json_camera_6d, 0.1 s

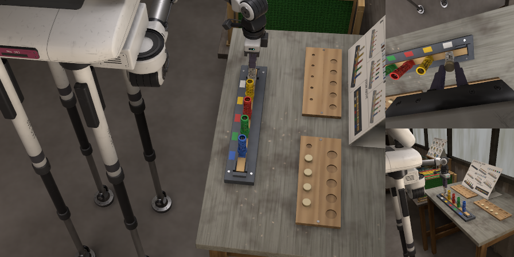R 194 -218 1872, 7 62 78, 15 -78 61, 23. Base. Camera 2352, -7 -62 -78
{"arm": {"position": [0.194, -0.218, 1.872], "rotation": [-0.986, -0.078, 0.148, 0.153, -0.780, 0.606], "gripper": 0.023}, "base": [0.000, 0.000, 0.000]}

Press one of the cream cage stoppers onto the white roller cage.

{"arm": {"position": [0.195, -0.213, 1.877], "rotation": [-0.986, -0.078, 0.150, 0.154, -0.781, 0.605], "gripper": 0.013}, "base": [0.000, 0.000, 0.000]}
